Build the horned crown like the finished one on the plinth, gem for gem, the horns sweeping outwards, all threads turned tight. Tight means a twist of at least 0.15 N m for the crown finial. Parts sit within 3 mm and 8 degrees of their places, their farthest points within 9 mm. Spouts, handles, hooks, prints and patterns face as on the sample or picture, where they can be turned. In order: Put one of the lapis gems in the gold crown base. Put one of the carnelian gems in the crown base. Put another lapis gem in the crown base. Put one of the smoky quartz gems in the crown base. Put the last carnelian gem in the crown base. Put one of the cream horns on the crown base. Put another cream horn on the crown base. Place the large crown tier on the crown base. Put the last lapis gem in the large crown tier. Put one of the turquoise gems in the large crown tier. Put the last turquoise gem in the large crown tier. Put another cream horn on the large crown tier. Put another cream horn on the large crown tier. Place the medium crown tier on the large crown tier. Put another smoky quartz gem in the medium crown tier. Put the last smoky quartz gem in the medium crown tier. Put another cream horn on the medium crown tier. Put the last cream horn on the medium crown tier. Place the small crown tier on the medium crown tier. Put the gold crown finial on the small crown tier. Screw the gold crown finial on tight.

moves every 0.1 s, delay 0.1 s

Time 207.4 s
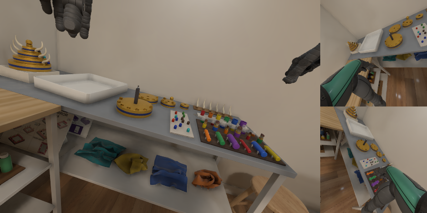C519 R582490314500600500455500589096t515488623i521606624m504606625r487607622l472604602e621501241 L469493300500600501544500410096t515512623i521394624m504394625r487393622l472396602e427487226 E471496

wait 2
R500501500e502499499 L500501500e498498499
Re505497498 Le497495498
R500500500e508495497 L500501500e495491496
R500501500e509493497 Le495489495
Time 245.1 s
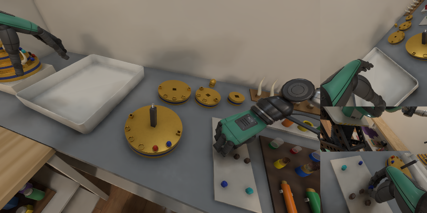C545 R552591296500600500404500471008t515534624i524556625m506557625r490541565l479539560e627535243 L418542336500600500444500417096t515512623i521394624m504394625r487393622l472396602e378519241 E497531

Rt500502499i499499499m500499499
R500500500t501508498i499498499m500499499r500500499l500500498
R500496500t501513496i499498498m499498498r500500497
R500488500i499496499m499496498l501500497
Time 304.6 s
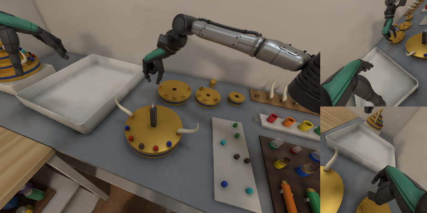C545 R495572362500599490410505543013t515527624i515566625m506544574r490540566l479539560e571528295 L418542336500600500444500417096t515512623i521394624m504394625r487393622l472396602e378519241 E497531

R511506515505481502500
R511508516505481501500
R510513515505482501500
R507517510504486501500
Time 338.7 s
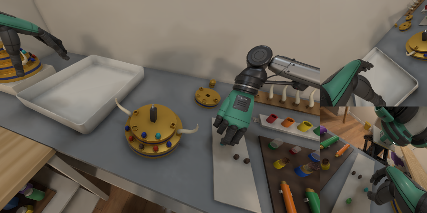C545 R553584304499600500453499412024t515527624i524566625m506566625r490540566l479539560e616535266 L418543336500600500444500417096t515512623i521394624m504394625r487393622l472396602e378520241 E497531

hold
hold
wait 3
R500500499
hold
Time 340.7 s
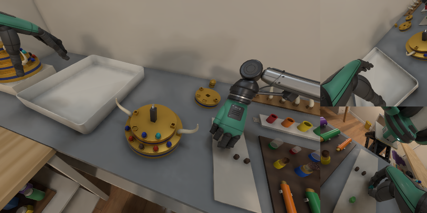C545 R553591304499600500453499412009t515533625i524557626m506558625r490540566l479539560e616537266 L418543336500600500444500417096t515512623i521394624m504394625r487393622l472396602e378520242 E497531

Rt501512497i499499499m500495499r500500497l500500498
Rt501508498i500501500m500496500l501500497
R500495500t501507498i499498499m500496499r500500497
R500487500t501507498i499496499m500495498r500500497l501501497
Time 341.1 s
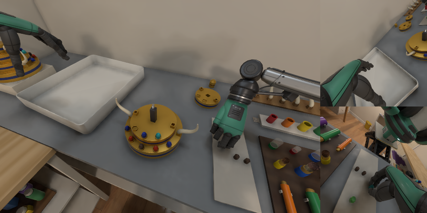C545 R553590304499600500453499412006t515536624i524558626m506557626r490540563l479539557e616537266 L418543336500600500444500417096t515512623i521394624m504394625r487393622l472396602e378520242 E497531

R497475499i499496498r500500497
R494462497r500500497l500500498e500487502
R485456492r500500497l500500498e498485505
R474458485
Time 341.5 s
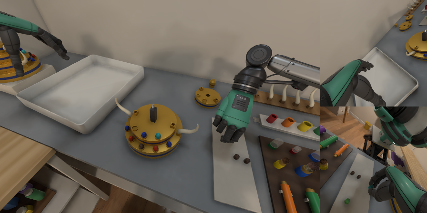C545 R551577303499600500453500412006t515536624i524557625m507557625r490540560l479540554e616532267 L418542336500600500444500417096t515512623i521394624m504394625r487393622l472396602e378519241 E497531

R462468479t501509497m499494497r500501497l500501498
R455480475t501510497i499496499l500501498
R450490475t501511497m499493497
R448495478r499501499l500501499e477496524
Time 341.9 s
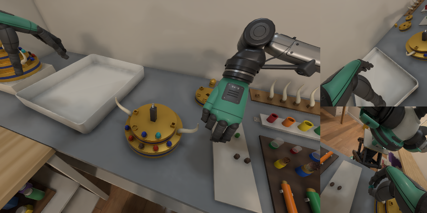C546 R536567295500600500453500412005t515537624i524557625m506557625r490541557l478541552e613530271 L418542335500600500444500417096t515512623i521394624m504394625r487393622l472396602e378519241 E497531

R446496485i499495498e472495527
R444497494r500501499e463496531
R443497505e457498532
R445498515e452497530
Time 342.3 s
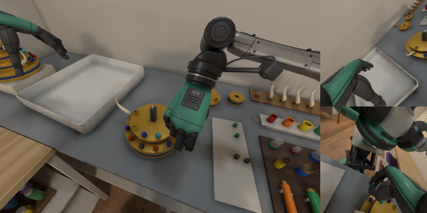C545 R512566290500600499453500412005t515537624i524557625m505556625r490542556l478542551e596528285 L418542335500600500444500417096t515512623i521394624m504394625r487393622l472396602e378519242 E497531

R448498524e450497526
R451499530e449497522
R454502532
R457508531
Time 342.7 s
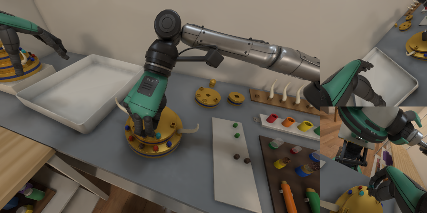C545 R494565299500600499453499412005t515537624i524557625m505556625r490542556l478542551e581527293 L418542335500600500444500417096t515512623i521394624m504394625r487393622l472396602e378519241 E497531

R467513525
R481517515
R493515507
R499509502t500508497i499496499m500495497r499501499
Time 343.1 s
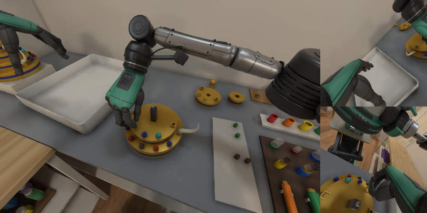C546 R482571307500600499453499412005t515537624i524557625m505556625r490542556l478542551e565530296 L418542335500600500444500417096t515512623i521394624m504394625r487393622l472396602e378519241 E497531

R500502501501500500500t499506498i499497499m500495498
Rr500501500
R500500500
Rt500507498
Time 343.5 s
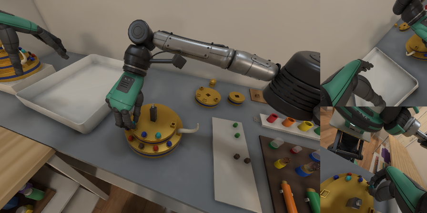C546 R482571307500600500453500412005t515536624i523557625m506556625r490543556l478542551e565530296 L418542335500600500444500417096t515512623i521394624m504394625r487393622l472396602e378519241 E497531

hold
hold
R501504500
R501508500e501500500
R501510500
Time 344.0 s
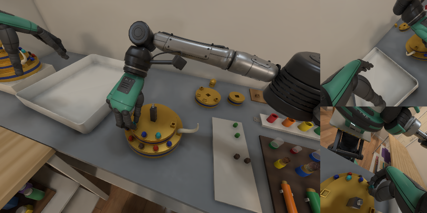C545 R482573307500600500453500412005t515536624i523557625m506556625r490543556l478542551e565531296 L418542335500600500444500417096t515512623i521394624m504394625r487393622l472396602e378519241 E497531

R500508500t500505498i500498499m500496498
R500504500t500502500i500499500m500499500
R500501500t500499500i500501500m500501500
Rt500499500i500502500m500502500
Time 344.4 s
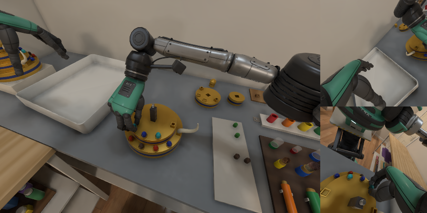C545 R482575307500600500453500412007t515535625i524557625m505556625r490543556l478542551e565531296 L418542335500600500444500417096t515512623i521394624m504394625r487393622l472396602e378519242 E497531

R500500500t500498500i500503500m500503500
Rt500498500i500503500m500503501
Rt500497500i500504500m500505501
Ri500501500m500505501
Rm500505501
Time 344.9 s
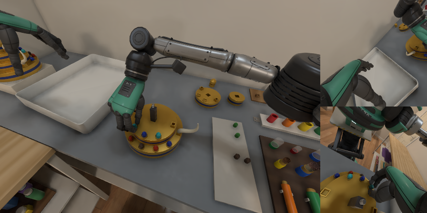C546 R482575307500600500453500412013t515532625i524562625m505559625r490543556l478542551e565531296 L418542335500600500444500417096t515512623i521394624m504394625r487393622l472396602e378519241 E497531

Ri500500501m500503500r500499502l500499501
R500497500m501500500r500500504l500499504
R500492500r500499504l500499503
R500490500t500505500i500496500m501495500r500498508l501498507
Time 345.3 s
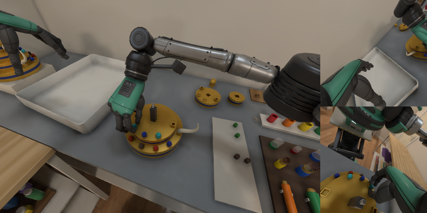C546 R482574307500600500453500412016t515531625i524562626m506563625r490543559l478541554e565531296 L418542335500600500444500417096t515512623i521394624m504394625r487393622l472396602e378519241 E497531

R500492500t500503499i500497499m500499499
Rt501507498i500495498m500497498r500499503l501499503
Rt500504500i500496500m500496500r500500501l500500501
R501502499t500502500i500499500m500498500
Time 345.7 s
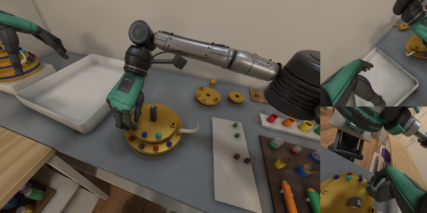C546 R482572307500600500453500412007t515537623i524557625m506560624r490540565l479539559e565530296 L418542335500600500444500417096t515512623i521394624m504394625r487393622l472396602e378519241 E497531

R501504499t500504499i499498500m500498500r500500499l500501499
R501507500t500501500i500499500m500498500r500500501l500500501
R500509500t500502500i500498500m500499500r499500500l501500500
R500506500t500500501i500499500r500500501
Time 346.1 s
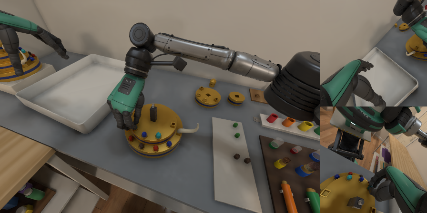C545 R482573307500600500453500412003t515539624i523556625m507557625r490540565l479539559e565531296 L418542335500600500444500417096t515512623i521394624m504394625r487393622l472396602e378519241 E497531

R500500500t500498500i500502500m500502500
R500491501t500494500i500506500m500505500
R500478501t500493500i500507500m500505500l500500501e499488500
R505465502500502500500i500505500e503481499
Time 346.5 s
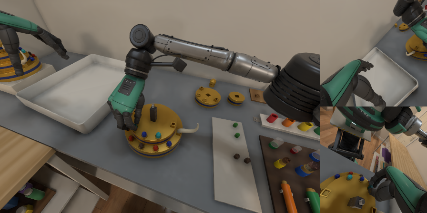C546 R482572307500600500453499412010t515535624i524559625m506560625r490540566l479539559e565529296 L418542335500600500444500417096t515512623i521394624m504394625r487393622l472396602e378519241 E497531

R512455504501504500500t500494500i500506500m500506500e510478497
R525457508503507500500e522480495
R539467514504511500500e536485491
R549480518505515499500e545491487
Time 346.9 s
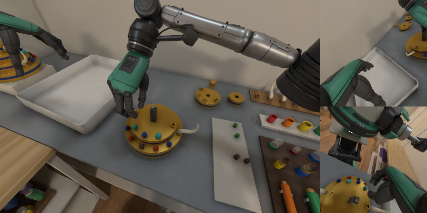C545 R489556310500600502447502415023t515528624i524566625m507566625r490540566l479539560e574522295 L418542336500600500444500417096t515512623i521394624m504394625r487393622l472396602e378520242 E497531

R554489520505516499500e548495483
R554494519505516499500
R554496520505516499500
R554496520506516499500
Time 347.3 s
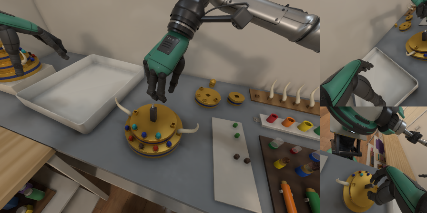C545 R510551318502600509429508430024t515528624i524566625m507567625r490540566l479539560e592521287 L418542335500600500444500417096t515512623i521394624m504394625r487393622l472396602e378519241 E497531

R555498520506516499500e536500476
R555499520506516498500e532497475
R554500520505516498500
R553501520505516498500
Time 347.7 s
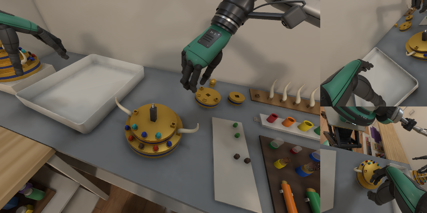C545 R530551326505599516417513446024t515528624i524566625m507567625r490540566l479539560e603521280 L418542335500600500444500417096t515512623i521394624m504394625r487393622l472396602e378519241 E497531

R554505519505516498500
R554506520505516498500
R553508520505515497500
R553510520505515497500e514500482
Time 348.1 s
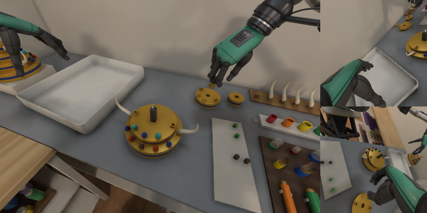C545 R554553336512597521406518470024t515528624i524566625m507567625r490540566l479539560e614524269 L418543336500600500444500417096t515512623i521394624m504394625r487393622l472396602e378520241 E497531

R552511519505516496500
R552512519505516496500
R552514520504515496500
R552516520504515496500
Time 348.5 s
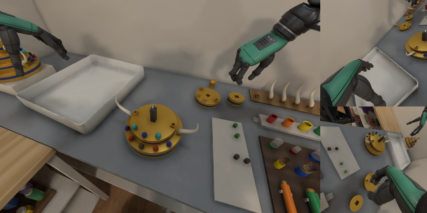C545 R576557345522595524403524492024t515528624i524566625m507567625r490540566l479539560e618524263 L418542336500600500444500417096t515512623i521394624m504394625r487393622l472396602e378520242 E497531

R551517519504516496500
R550518519504515496500
R550519519504515496500
R550521519504515495500e500502501
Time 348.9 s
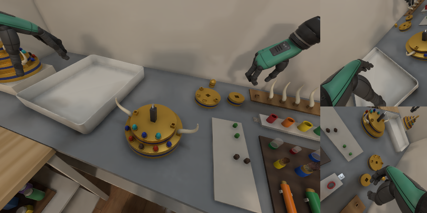C545 R597565353531592522405529514024t515528624i524566625m507567625r490540566l479539560e619527262 L418542336500600500444500417096t515512623i521394624m504394625r487393622l472396602e378520241 E497531

R549522519504515495500e498502504
R547523519504514496500e496504507
R543525518504513496500e495505508
R533526513503510497500
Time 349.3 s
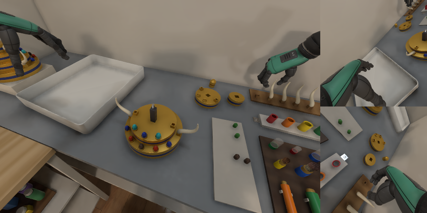C545 R617574361541589519412532535024t515528624i524566625m507567625r490540566l479539560e618528264 L418542336500600500444500417096t515512623i521394624m504394625r487393622l472396602e378520242 E497531

R519523508502506498500
R507516504
hold
hold
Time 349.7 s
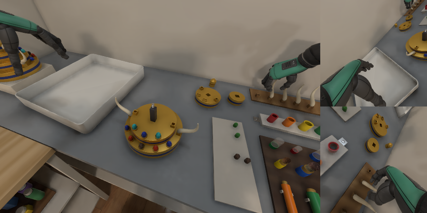C546 R625582364544588518416534542024t515528624i524566625m507567625r490540566l479539560e617530265 L418542335500600500444500417096t515512623i521394624m504394625r487393622l472396602e378519241 E497531

hold
hold
hold
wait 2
R499505501500501500500
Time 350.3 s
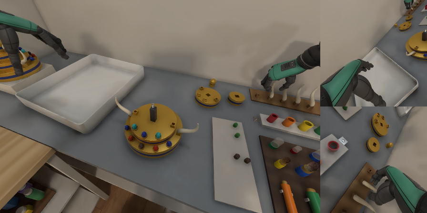C546 R625582364544588518416534542024t515528624i524566625m507567625r490540566l479539560e617530265 L418542335500600500444500417096t515512623i521394624m504394625r487393622l472396602e378519241 E497531

R499511501t500502500i500498500m500498500
R499514501t500504500i500496500m500496500
R500512500t500504500i500495500
R500507499t500504500i500495500m500496500
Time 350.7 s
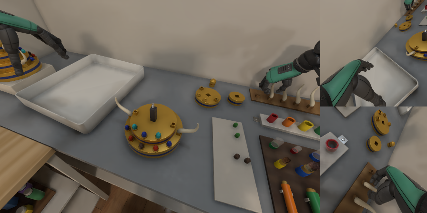C546 R624586364544588517416534543018t515531624i524563625m506564625r490540566l479539560e616531266 L418542335500600500444500417096t515512623i521394624m504394625r487393622l472396602e378519241 E497531

Rt500503500i500495500m500496500
R500500500t500503500i500495500m500496500
Rt500503500i500495500m500496500
Rt500504500i500499500m500496500
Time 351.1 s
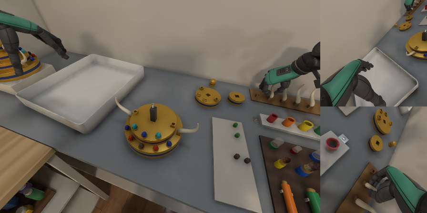C546 R624587364544588518416534543010t515533624i524558626m506559625r490540566l479539560e617532266 L418542335500600500444500417096t515512623i521394624m504394625r487393622l472396602e378519241 E497531

Rt500499500m500496500
Rm500496501
Rt500505499i499496499m500499500l500500499
Rt501514496i499493498m499497498r500500498l500500498
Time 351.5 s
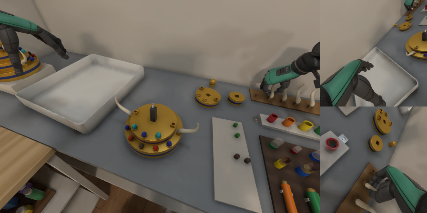C546 R624587364544588518416534543010t515532625i524558626m507556626r490540566l479539560e617532266 L418542335500600500444500417096t515512623i521394624m504394625r487393622l472396602e378519241 E497531

Rt502521493i498490497m499494496r500500497l500500497
Rt502521492i498490496m499492495l501500497
R501500499t502520493i498489496m500491495r500500497
Rt502519493r500500497l501501497
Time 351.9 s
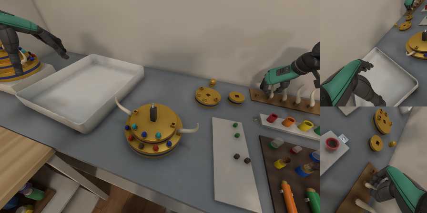C546 R624587364544588518416534543006t515536624i524557626m506556625r490540563l479539557e617532266 L418542335500600500444500417096t515512623i521394624m504394625r487393622l472396602e378519241 E497531

hold
R501500500r500500497l500500498
Rl500500498
Rr499500497l500500498
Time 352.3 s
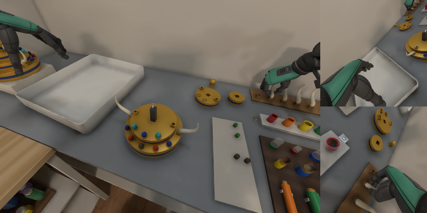C546 R625587364544588518416534543006t515536624i524557626m507556625r491540560l479540554e617532266 L418542335500600500444500417096t515512623i521394624m504394625r487393622l472396602e378519241 E497531

hold
R500495500
R500486500r500501499l500501499
R495474498500501500500
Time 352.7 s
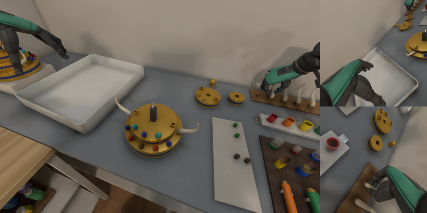C546 R625586364544588518416534543006t515536624i524557626m507556625r490540558l479540552e617531266 L418542335500600500444500417096t515512623i521394624m504394625r487393622l472396602e378519241 E497531

R486464493500502500500
R473465487501504499500r500501499l500501499
R459476481501507499500
R450487477500509500500e510494482
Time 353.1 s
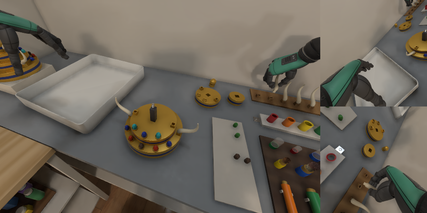C545 R615573359546587516419534548006t515536624i524557626m507556625r490542556l478541551e620528260 L418542335500600500444500417096t515512623i521394624m504394625r487393622l472396602e378519241 E497531

R447492475500509500500r500502499e507495487
R447493475500509500500e505496490
R446494475500510500500e502497496
R446493475500512500500
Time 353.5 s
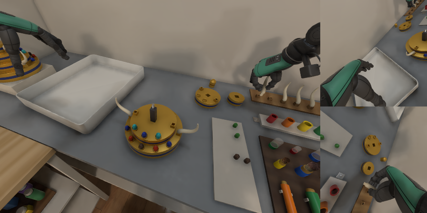C545 R594570348548587510426534558006t515536624i524557626m507556625r490543556l478542551e622526256 L418542335500600500444500417096t515512623i521394624m504394625r487393622l472396602e378519242 E497531

R446492475500514500500
R448493476499516500500
R449493477499518500500
R451493479500519500500
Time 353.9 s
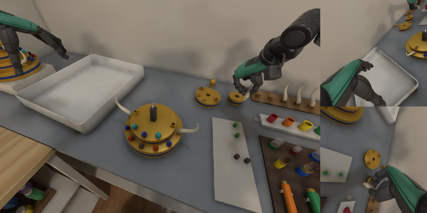C545 R575568339550587501438535570006t515536624i524557626m507556625r490543556l478542551e621525258 L418542335500600500444500417096t515512623i521394624m504394625r487393622l472396602e378519242 E497531

R455494480500520500500e484492524
R459494482500520499500e481488525
R462495483500520499500
R464494485501520499500
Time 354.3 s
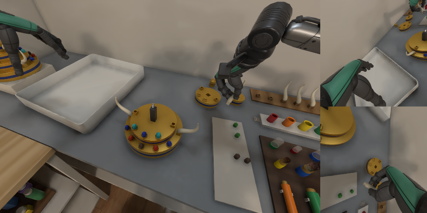C545 R558566330549586487460536584006t515536624i524557626m507556625r490543556l478542551e615523268 L418542336500600500444500417096t515512623i521394624m504394625r487393622l472396602e378520241 E497531

R466496485500520499500
R469495487500519499500
R471496488500519500500
R472496488500519500500e476489518
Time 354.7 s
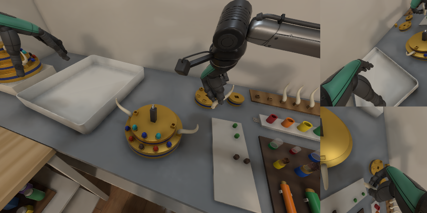C545 R544564324545586475484535592006t515536624i524557626m507556625r490543556l478542551e605520278 L418543336500600500444500417096t515512623i521394624m504394625r487393622l472396602e378520241 E497531

R472496488500519499500e473480516
R472496487500519499500e471473513
R471496487500520499500e469471511
R471498486500520499500t503519493e468473509 Le499501500
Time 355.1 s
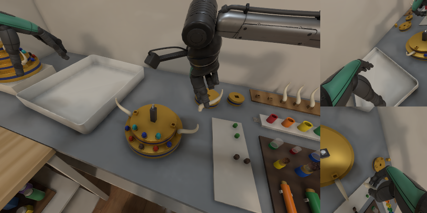C545 R533562319538585464510535593006t515536624i524557626m507556625r490543556l478542551e594513284 L418542336500600500444500417096t515512623i521394624m504394625r487393622l472396602e378519241 E497531

R471498487500520499500e466474507
R471500487500520499500e466476505
R471503487500520499500e465477503
R475507489501517500500e470483502
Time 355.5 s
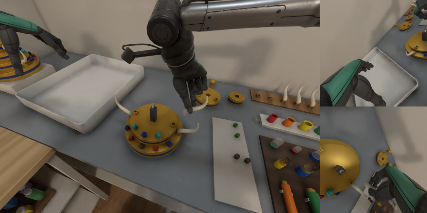C546 R519562312526584453539535585006t515536624i524557626m507556625r490543556l478542551e577500287 L418542335500600500444500417096t515512623i521394624m504394625r487393622l472396602e378519241 E497531

R483513492501512500500e480494503
R492513495500506500500e490503504
R498508498e497503502
hold
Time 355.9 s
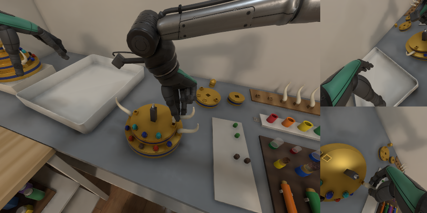C545 R514567309521584451549535580006t515536624i524557626m507556625r490543556l478542551e572498288 L418542335500600500444500417096t515512623i521394624m504394625r487393622l472396602e378519241 E497531

hold
hold
hold
R500500500
hold
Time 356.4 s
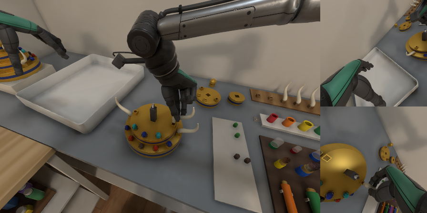C546 R514567309521585451549535580006t515536624i524557626m507556625r490543556l478542551e572498288 L418542335500600500444500417096t515512623i521394624m504394625r487393622l472396602e378519241 E497531

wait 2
R500502499501503500500
R500505499502505500500
R500507499502505499500
R500506500500503498500
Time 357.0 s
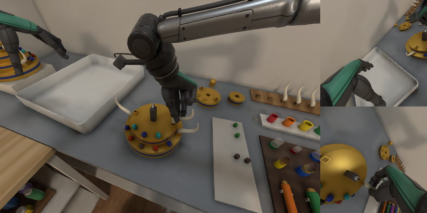C546 R514569309519585451553533578006t515536624i524557626m507556625r490543556l478542551e571499288 L418542335500600500444500417096t515512623i521394624m504394625r487393622l472396602e378519241 E497531

R500503500500501498500
hold
hold
R499502500499501498500e491498501
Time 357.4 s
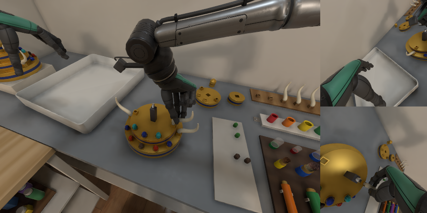C546 R514569309520585451554532578006t515536624i524556626m507556625r490543556l478542551e570499289 L418542335500600500444500417096t515512623i521394624m504394625r487393622l472396602e378519241 E497531

R498504500498502495500e486496501
R498505501498502494500e483496501
R498507500498502495500e483497501
R498508501498502495500t505519493m498490495
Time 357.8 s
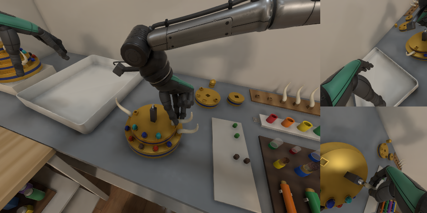C545 R514571310524582448558530576006t514536624i524556625m507557625r490543556l478542551e565498289 L418542336500600500444500417096t515512623i521394624m504394625r487393622l472396602e378520242 E497531

R498509501498502496500
R498510500498501496500
R498509500498501496500
R498507500499501497500
